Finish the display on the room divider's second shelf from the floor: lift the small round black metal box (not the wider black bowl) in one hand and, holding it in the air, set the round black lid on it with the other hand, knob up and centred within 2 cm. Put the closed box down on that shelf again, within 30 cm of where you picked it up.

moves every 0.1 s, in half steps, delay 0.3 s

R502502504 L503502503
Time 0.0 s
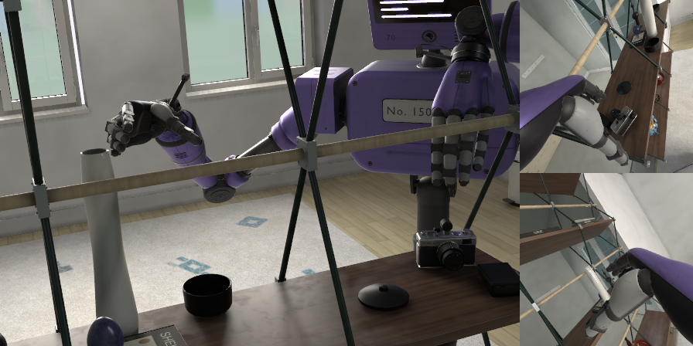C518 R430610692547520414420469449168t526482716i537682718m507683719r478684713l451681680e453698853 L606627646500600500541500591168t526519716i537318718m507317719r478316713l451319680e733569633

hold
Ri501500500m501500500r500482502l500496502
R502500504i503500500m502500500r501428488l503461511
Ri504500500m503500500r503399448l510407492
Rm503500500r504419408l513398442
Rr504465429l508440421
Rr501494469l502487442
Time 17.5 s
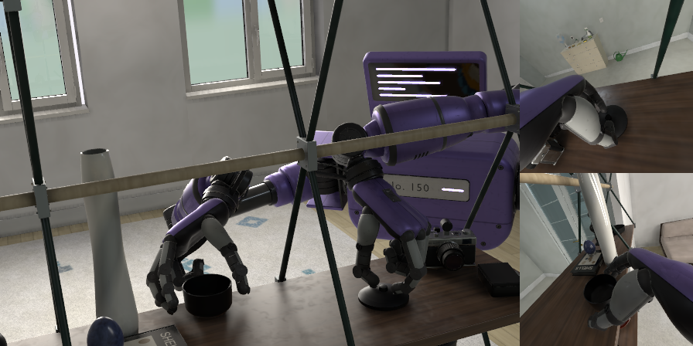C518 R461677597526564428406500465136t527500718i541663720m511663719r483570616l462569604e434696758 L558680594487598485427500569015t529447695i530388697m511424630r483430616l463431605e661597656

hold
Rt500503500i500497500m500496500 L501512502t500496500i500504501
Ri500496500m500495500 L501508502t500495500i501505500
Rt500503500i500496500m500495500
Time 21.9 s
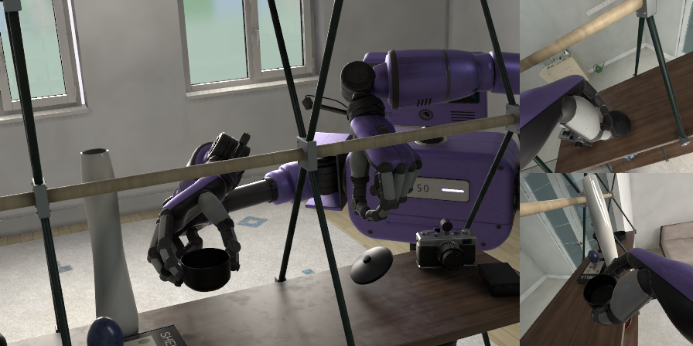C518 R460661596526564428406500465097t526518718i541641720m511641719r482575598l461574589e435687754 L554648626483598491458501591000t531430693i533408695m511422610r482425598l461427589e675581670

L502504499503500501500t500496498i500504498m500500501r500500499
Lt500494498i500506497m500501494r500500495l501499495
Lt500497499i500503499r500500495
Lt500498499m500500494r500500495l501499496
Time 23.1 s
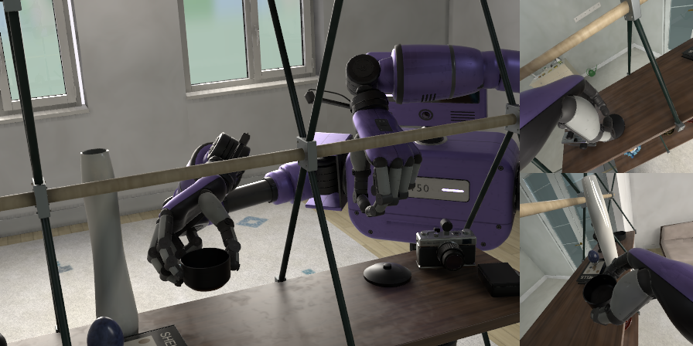C518 R460661596527564428406500465097t527518718i541641720m511640719r482576598l461574589e435687754 L556651626489599495469501595005t529441697i531395698m510423625r483429611l463432601e678583665

L526564485505524481500e495534461
L521566489505520485500t500499500
L517562493501510493500i499500500
L510554498
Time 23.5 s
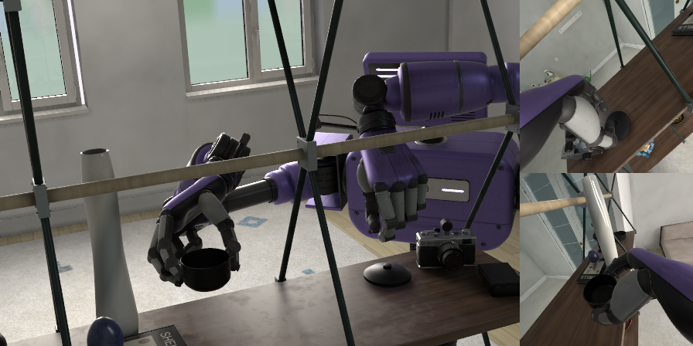C518 R460661596526564428406500465097t526518718i541641720m511640719r482576598l461574589e435687754 L563664622503600499487501599017t529449696i531387698m510424629r483429615l462432604e680588658

L505540502
L502528504
L502520504
L502516504
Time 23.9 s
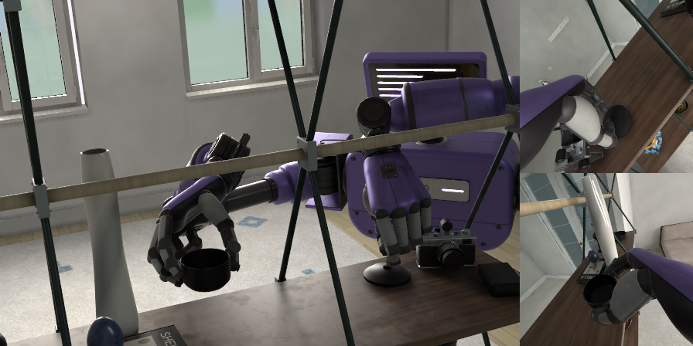C518 R460661596527564428406500465097t526518718i541641720m511640719r482576598l461574589e435687754 L566676620508600500494500600016t529448696i530387698m510424630r483430615l462432604e681591654

hold
Li499500501
hold
hold
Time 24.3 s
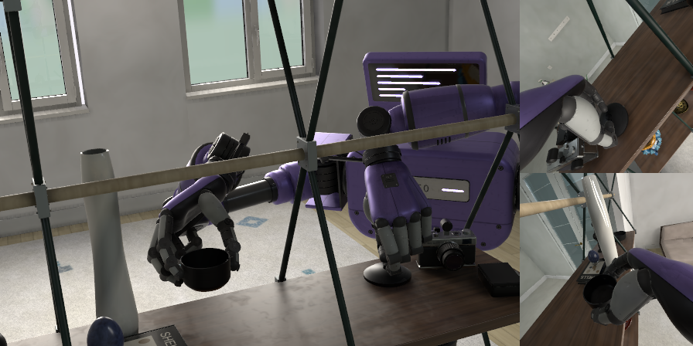C518 R460661596527564428406500465097t526518718i541641720m511640719r482576598l461574589e435687754 L566679620508600500494501600016t529448696i530387697m510424630r483430615l462432604e681592653

Lt500495500i500503501
hold
hold
Lt500498500i500504500
Li501504500
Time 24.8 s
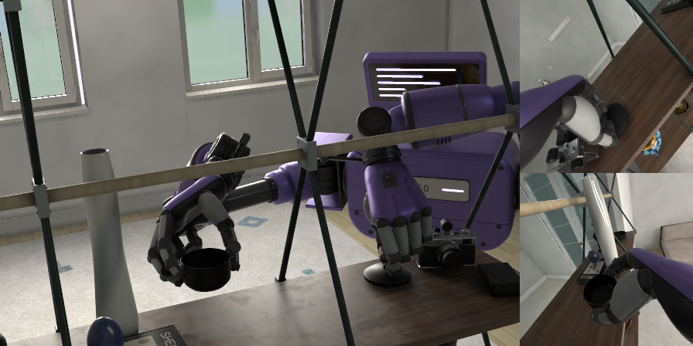C518 R460661596526564428406500465097t526518718i541641720m511640719r482576598l461574589e435687754 L566679620508600499494501600011t529444696i530388698m510424629r483430615l462432604e681592653

Lt500499500
Lt500498500
Lt500498500i500503501
Lt500497500
Lt500502500i500503501
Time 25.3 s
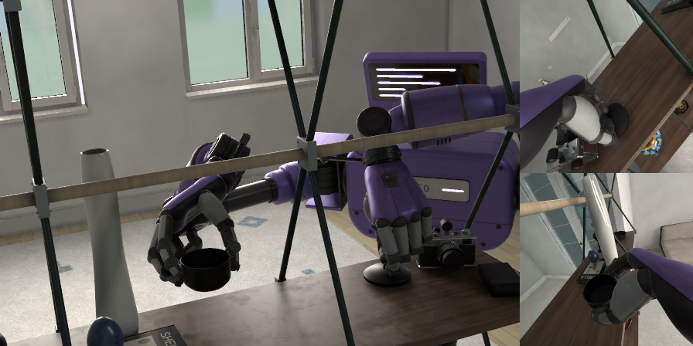C518 R460661596526564428406500465097t526518718i541641720m511640719r482576598l461574589e435687754 L566679620508600500494501600007t529441696i531392697m510424629r483430615l462432604e681592653

Lt500503500i500504501
hold
Li499504501m501499501
Li499504501
Li500504501
Lt501497499i500501499
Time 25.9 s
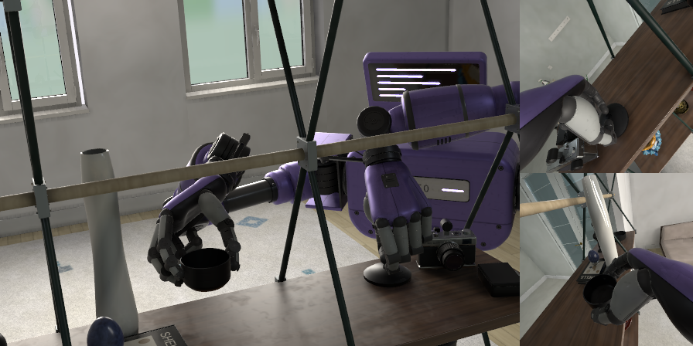C518 R460661596526564428406500465097t526518718i541641720m511640719r482576598l461574589e435687754 L566679620508600500494501600007t529443696i532396698m510424629r483430615l462432604e681592653

Lt501493498i501504498m500500496r500500497l501499497
Lt501489496i501507496m500501494r500500495l501499495
Lt501489496i501509496m500501494r500500495l502499495
Rt503520499 Lt501489497i501509497m500500494r500500495l501499496
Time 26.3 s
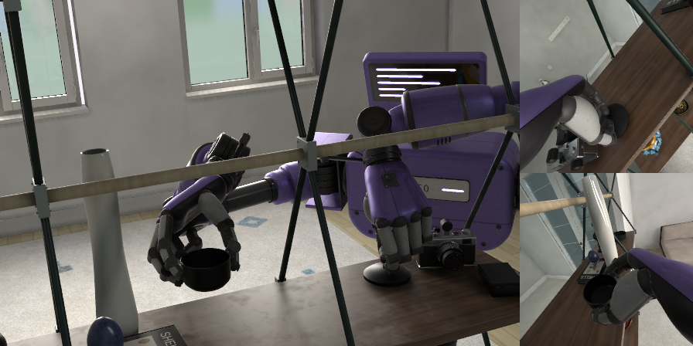C518 R460661596526564428406500465097t526518718i541641720m511640719r482576598l461574589e435687754 L566679620508600500494501600005t529442695i531399697m511424630r483430615l462432604e681592653

Lm500500494r500499495l501499496
Lm500500495r500499495l501499496
L502506504m500500495r500499495l500499496
Lm500500495r500499495l500499496
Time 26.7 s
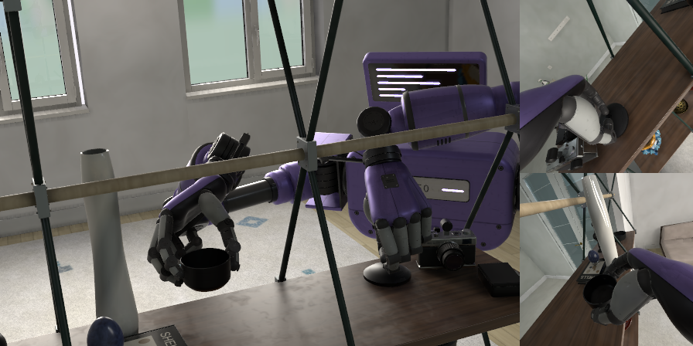C518 R460661596526564428406500465097t526518718i541641720m511640719r482576598l461574589e435687754 L566680620508600500494501600002t529440695i531400696m511424621r483429608l463430598e681592653

Lm500500495r499499495l500499496
Lm500499496r499499496l500499497
Lm500498497r499498497l500498498
hold
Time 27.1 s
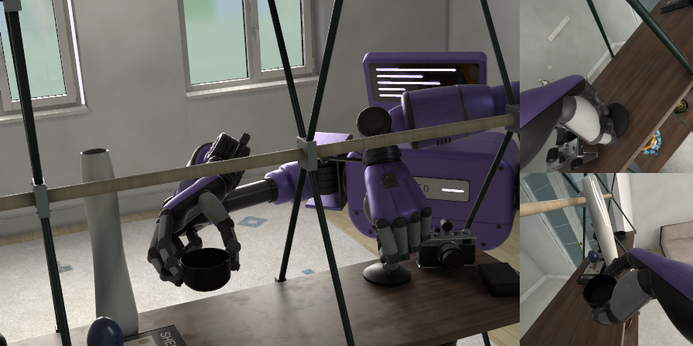C518 R460661596526564428406500465097t527518718i541641720m511640719r482576598l461574589e435687754 L566679620508600500494501600002t529440695i531400697m511424614r483428602l463429592e681592653

Lm500498498r500497499l500499499
hold
hold
L502498504
L499490503
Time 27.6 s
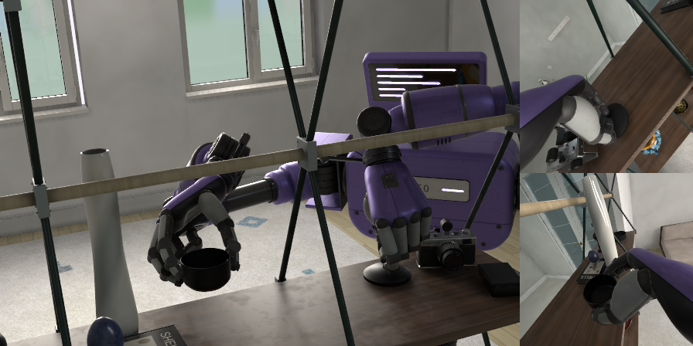C518 R460661596526564428406500465097t527518718i541641720m511640719r482576598l461574589e435687754 L566679620508600500494501600003t529440695i531400697m511421609r483425598l461426589e681592653

L499478503t502488496i502511496r499499499
L500468504
L497456508499498498500e478498509
L492442512500496500500t501490496i502511495m500500501e470494517
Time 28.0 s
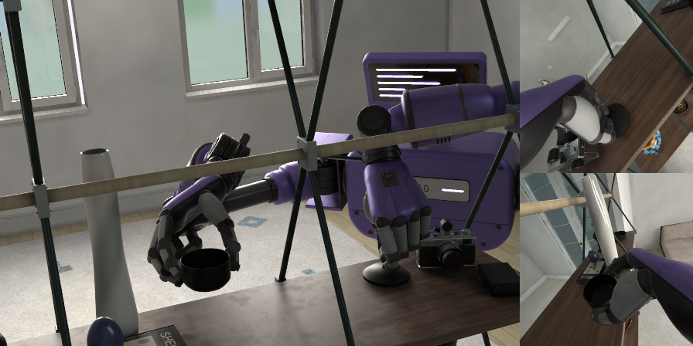C518 R460661596526564428406500465097t527518718i541641720m511640719r482576598l461574589e435687754 L565677620508600500494500600000t529437695i531402697m511421609r482425598l461426589e681592654

L488430522500490500500
L486426528499482498500
L482426534499480498500
L481428536499480498500
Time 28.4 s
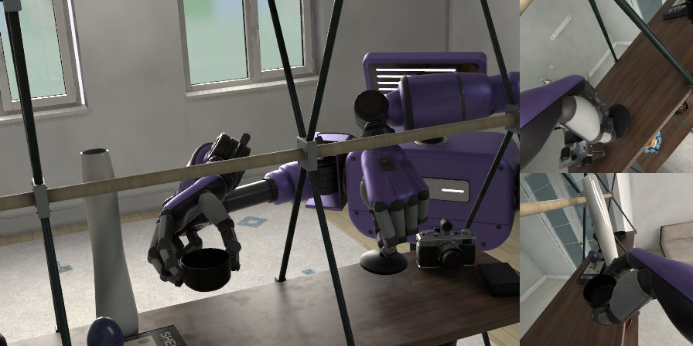C518 R460661596526564428406500465097t527518718i541641720m511640719r482576598l461574589e435687754 L564666622508600501490500599000t529437695i531402698m511421610r482424598l461426589e678588659

L483436533499482498500
L486444530500484500500
L489454524500488500500e446514512
L491466521499492498500e452526494
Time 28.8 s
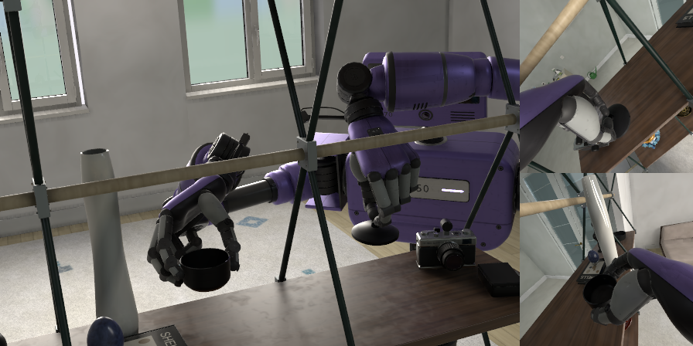C518 R460661596526564428406500465097t527518718i541641720m511640719r482576598l461574589e435687754 L560650629509600503475499597000t529437695i531402698m511421610r482424598l461426589e668584668

L495484513e464528487
R502500504 L499498507
L503502501500500500500
hold
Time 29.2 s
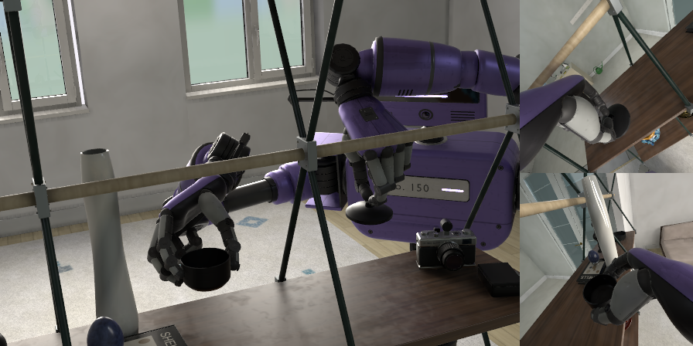C518 R460661596526564428406500465097t527518718i541641720m511640719r482576598l461574589e435687754 L558642633509600503468500595000t529437695i531402698m511421610r482424598l461426589e662585671

hold
hold
L502516495e483530470
L502532484e483538459
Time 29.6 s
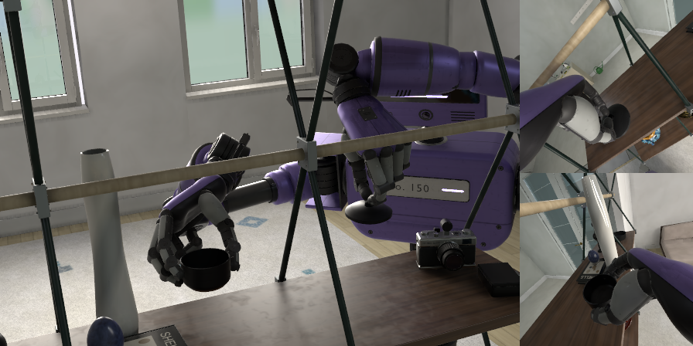C518 R460661596526564428406500465097t527518718i541641720m511640719r482576598l461574589e435687754 L558642633509600503468500595000t529437695i531402698m511421610r482424598l461426589e662585671

L503550475e485540459
L500556470e487528475
L499564468e488512492
L502566464e490512491
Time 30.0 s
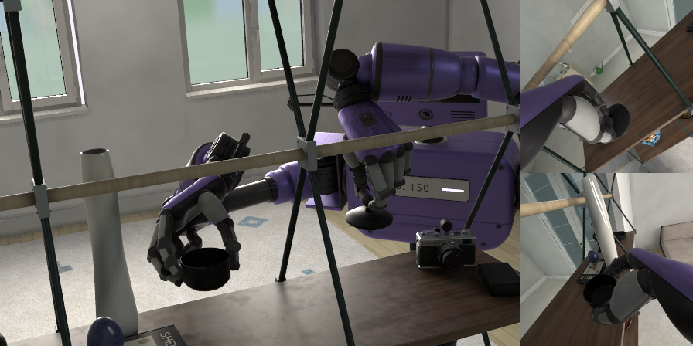C518 R460661596526564428406500465097t527518718i541641720m511640719r482576598l461574589e435687754 L558648629509600503468500595000t529437695i531402698m511421610r482424598l461426589e662589666

L503568466e490526476
L504568468e488536466
L503560477
L502548488
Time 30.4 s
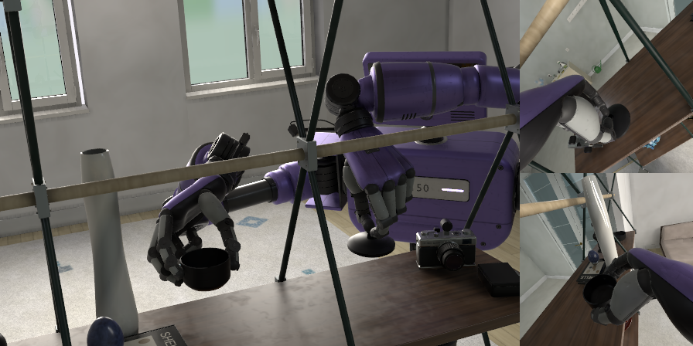C518 R460661597526564428406500465097t527518718i541641720m511640719r482576598l461574589e435687754 L558663621510599504469499595000t529437695i531402698m511421610r482424598l461426589e663590664

L502534499
L502524504
L501518502
L501516502
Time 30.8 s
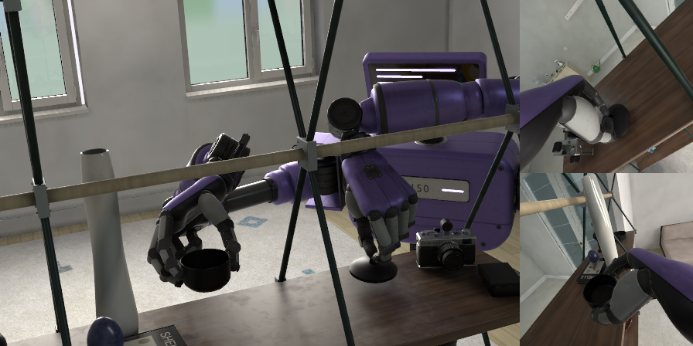C518 R460661596527564428406500465097t527518718i541641720m511640719r482576598l461574589e435687754 L558674617510599504468499595000t529437695i531402698m511421610r482424598l461426589e663593660

hold
hold
hold
L502502504t500494498i501505497
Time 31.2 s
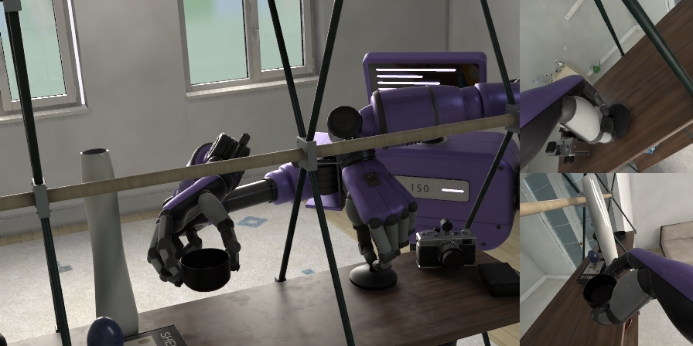C518 R460661596526564428406500465097t527518718i541641720m511640719r482576598l461574589e435687754 L558677617509600503468500595000t529438696i531403697m511421610r482424598l461426589e663594659

Lt500501500i500501500l500500501
Lt500502500i500498500l500500501
Lt500503500i499497500l501500500
Lt500505500i499493500m500501502r500501502l501501501
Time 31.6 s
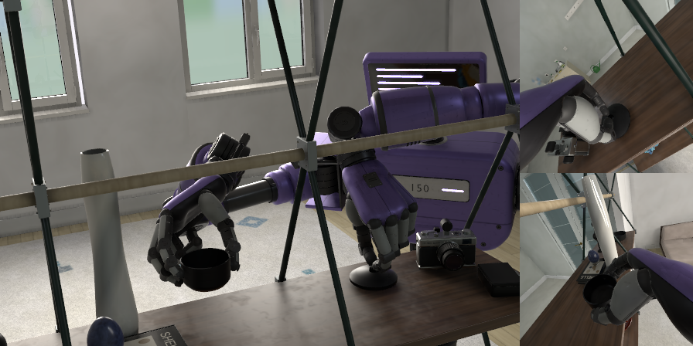C518 R460661596526564428406500465097t527518718i541641720m511640719r482576598l461574589e435687754 L558677617509600503468500595000t529438696i531403697m511421610r482424598l461426589e663594659

Li499493500m500503507r501504505l501503506
Lm500501510r501506508l502504509
Lm499500511r500502510l501501505
Li500499501m500500504r500501506l502503505
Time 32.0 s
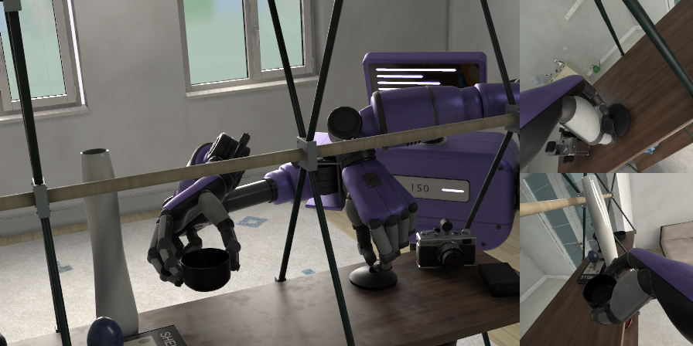C518 R460661596526564428406500465097t527518718i541641720m511640719r482576598l461574589e435687754 L558677617509600503468500595007t529442696i531396697m511423613r482426600l461428592e663594659

Rt501520499i500490499 Lm500500504r500500504l502502505
Lt500499500m500500504r500500504
Lr500500504l501500503
Lm500500504r500500504l500500503
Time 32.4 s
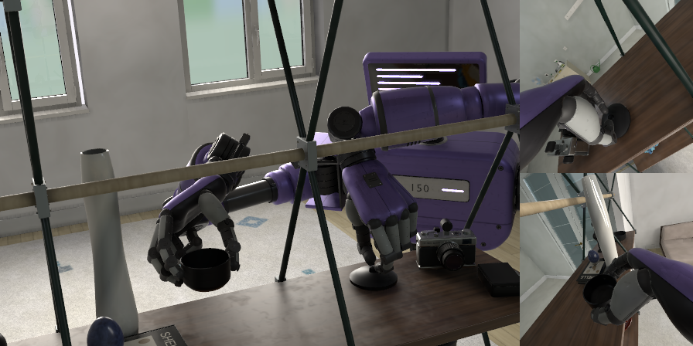C518 R460661596526564428406500465097t526518718i541641720m511640719r482576598l461574589e435687754 L558677617509600503468500595009t529443696i530393698m511423622r483430610l463432600e663594659

Lm500500504l500499502
hold
L500502504
L499504503
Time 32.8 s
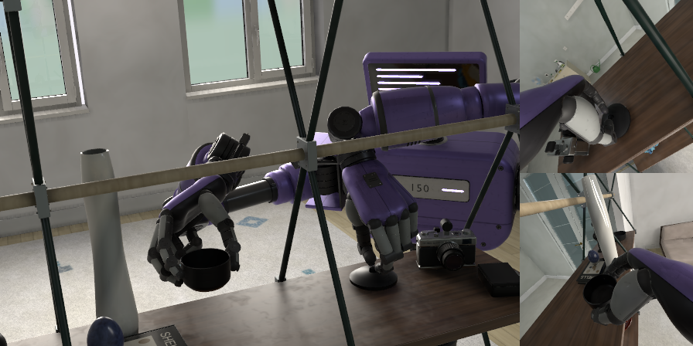C518 R460661596526564428406500465097t526518718i542641720m511640719r482576598l461574589e435687754 L558677617509600503468500595008t529443696i530393698m511424628r483430615l463432604e663594659

L499504503
L499504503
hold
hold
Rt503520499i499490499
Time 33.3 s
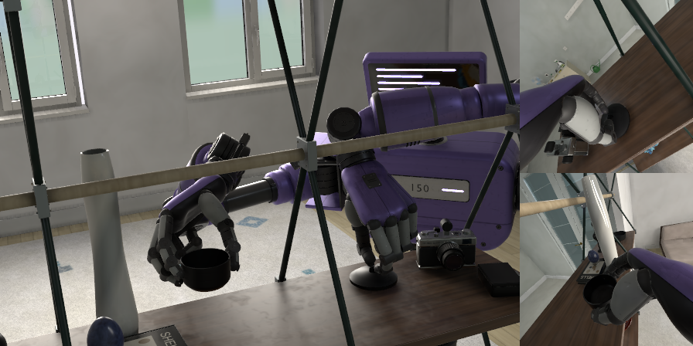C518 R460661596526564428406500465097t526518718i542641720m511640719r482576598l461574589e435687754 L557678617509600503468500595008t529443696i530393698m511424629r483430615l463431604e662595659

hold
L502500504t500495500i500506500
L498500505
Li500506500
L499500503t500498500i501506500
Lt500498500i500501499
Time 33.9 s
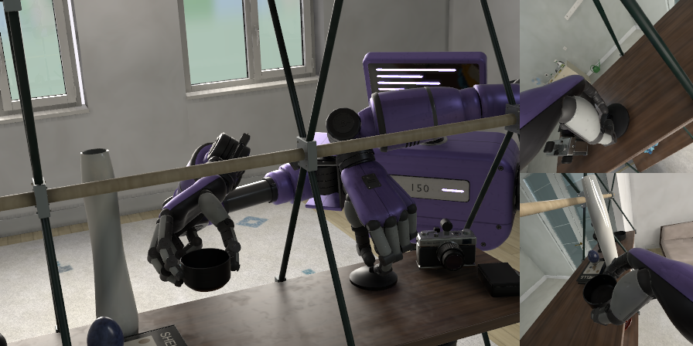C518 R460661596526564428406500465097t526518718i541641719m511640719r482576598l461574589e435687754 L557678617509600503468500595004t529440696i530396699m511424629r483430615l463431604e662595659

Lt500501499i500503498
Lt501499498i501504497m500500498r500499497l500500497
Lt501498498i501505498m500500495r500499496l500499496
Lm500500495r499499495l501499496
Lm500500496l501500497
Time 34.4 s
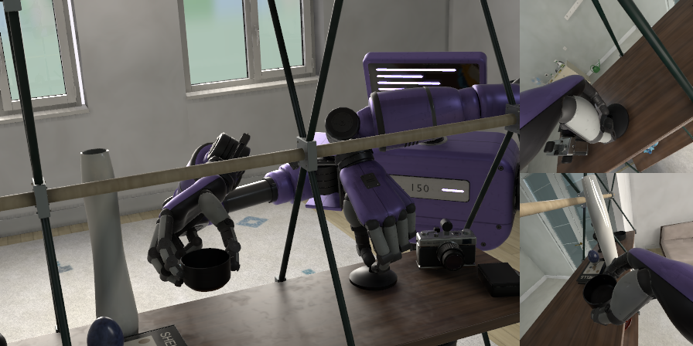C518 R460661596526564428406500465097t526518718i541641719m511640719r482576598l461574589e435687754 L557678617509600503468500595000t529438695i531400698m511424629r483430615l463431604e662595659

Lr500500497l501500498
Li500502500
Lm499500499
hold
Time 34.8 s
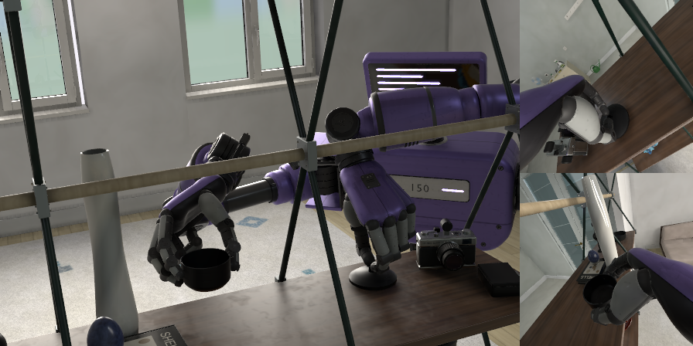C518 R460661596526564428406500465097t526518718i541641719m511640719r482576598l461574589e435687754 L557678617509600503468500595000t529439695i531402697m512423623r483429609l463431599e662595659

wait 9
L502494506
L502486506
L502476506t500496499i500503499
Rt504520499 L502470506t500497500i500504499m500500499r499499499l500500499
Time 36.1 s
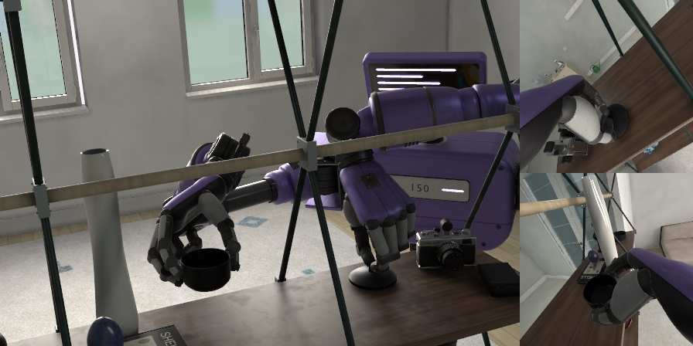C518 R460661596526564428406500465097t526518718i541641719m511640719r482576598l461574589e435687754 L557678617509600503468500595000t529439695i531402698m511423622r483429609l463430598e662595659

L502464506t500497500m500500498r499499498l500499498
L502464506t500499501i500501501m500500509r500501507l500501506
L502478506t499497501i500503501
L502494504t499497501
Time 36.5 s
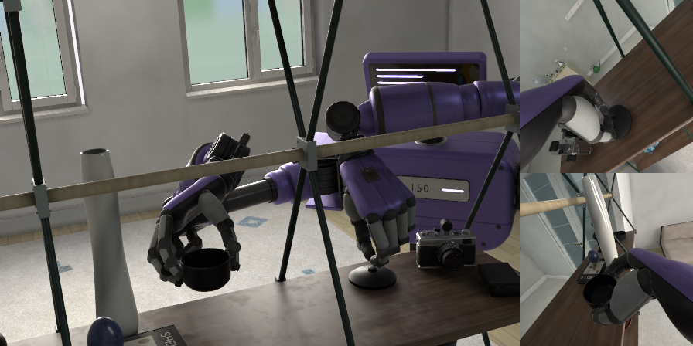C518 R460661596526564428406500465097t527517718i541641719m511640719r482576598l461574589e435687754 L557672618509600503468500595000t530435694i532404697m511424621r483429608l462430598e662593661

Lt500496501
Lt500496500i500502500
Lt500498499i500503498m500500499l501500500
R502498504 L503500503t500496498i501507497m500500497r500499497l501500498
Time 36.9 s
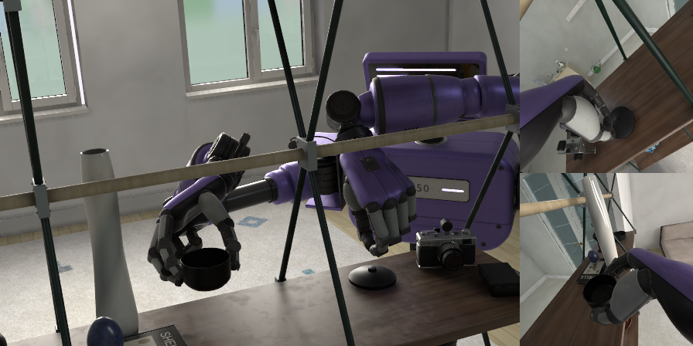C518 R460661596526564428406500465097t528517718i541641719m511640719r482576598l461574589e435687754 L557668618509600503468500595000t529431695i532406698m511424630r483430615l462431604e662592661

Rt501520499 L503508503498498505500t500500499i501502498m499500498r500499498
R502500504 L501516502496496510500t500509500i499491500m499500500r499500500l501500500
L501520502495494513500t500517503i499484500m499500502r500500502l500500502
L502518504495494515500t500516501i498484501m499500502r500500502
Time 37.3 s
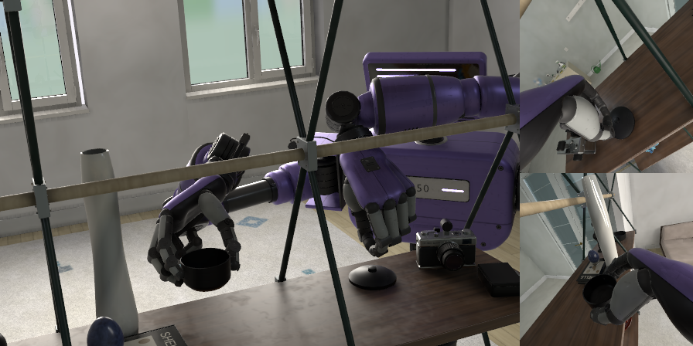C518 R460661596526564428406500465097t528517718i541641719m511640719r482576598l461574589e435687754 L557668618509600503468500595000t529430695i532408698m511424628r483429614l463431603e663592661

L504520505495494515500i499489500
L503520503494494516500
L503520503495494513500
L504518505496494510500
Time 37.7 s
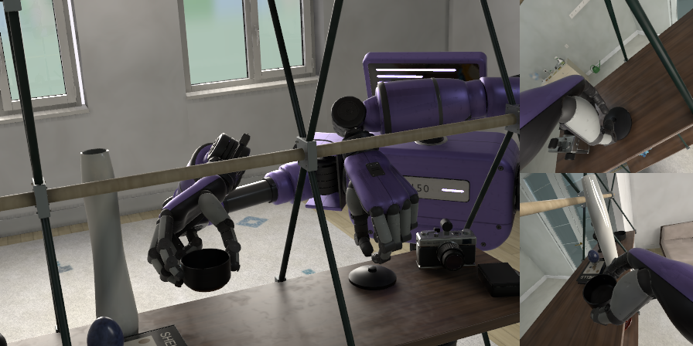C518 R460661596526564428406500465097t527517718i541641719m511640719r482576598l461574589e435687754 L556672618499600499464500593013t529446697i531391698m510424629r483429615l462431604e668592659

L504518505499496507500
L503514503
L501510502
L501510502
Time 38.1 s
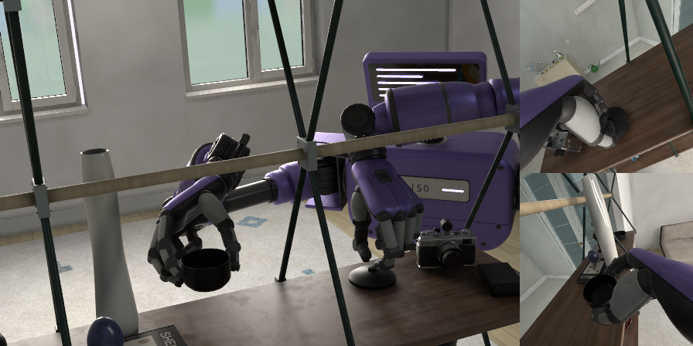C518 R460661596527564428406500465097t527517718i541641719m511640719r482576598l461574589e435687754 L556677618489599494460501592016t529448696i531388698m510424630r483429615l462431604e673591657

L502510504i499500500
L502510504
hold
L502504504
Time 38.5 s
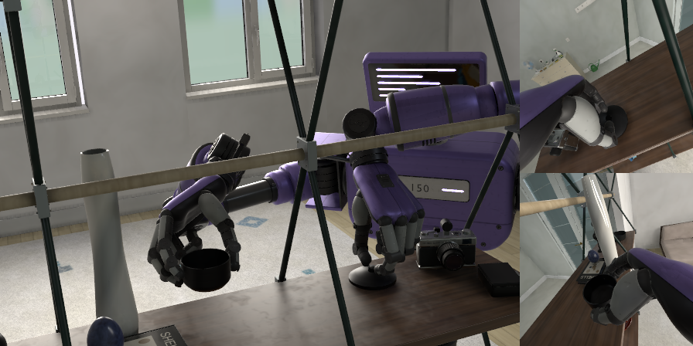C518 R460662596526564428406500465097t527517718i541641719m511640719r482576598l461574589e435687754 L556679618489599495460500592016t529448696i531388698m510424630r483429615l462431604e672592656

hold
hold
Lt500495500i500504501
Lm501500500
Li500505500
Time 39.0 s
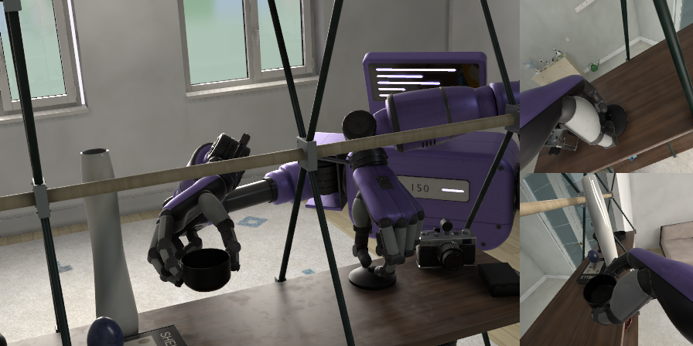C518 R460661596526564428406500465097t527517718i541641719m511640719r482576598l461574589e435687754 L556680618489599495460500592016t529448696i530388698m510424630r483429615l462431604e672592656

Lt500498500i500505500
Lt500498500i500505500m500499501
Lt500498500i500505500
Lt500497500i500505500
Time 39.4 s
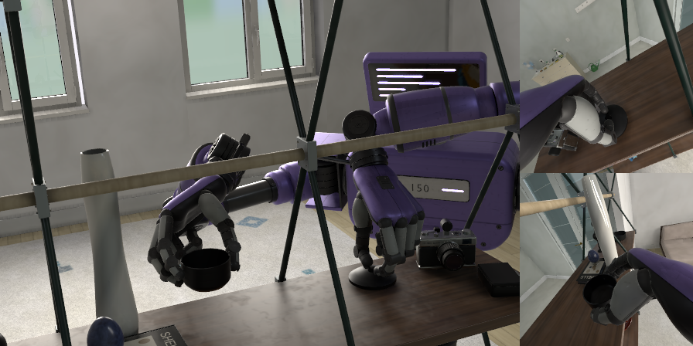C518 R460661596526564428406500465097t527517718i541641719m511640719r482576598l461574589e435687754 L556680618489599495460500592008t529443696i530393698m511424629r483429615l462431604e672592656

Lt500497500i500504500
Lt500501500i500499500
Lt500498499i500503499m500500499r500500499l501500499
Lt501494497i501507497m500500494r500500495l501499495
